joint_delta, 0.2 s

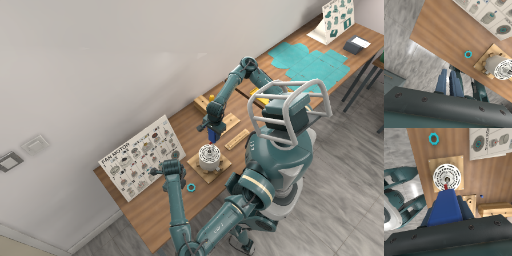R joints 105 19 -92 113 -76 87 11, 341 -11 1051, 0 -1 -100, 99 -14 0, 42. L joints 119 82 -101 128 -76 101 -127, 321 331 1079, 0 0 -100, 10 -99 0, 9. Torso joints 422. Base. Camera -11 625 2147, 35 -46 -82, -83 -56 -4

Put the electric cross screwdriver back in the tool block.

R504501504501503502499490 L500500500500499499500501 B500500500
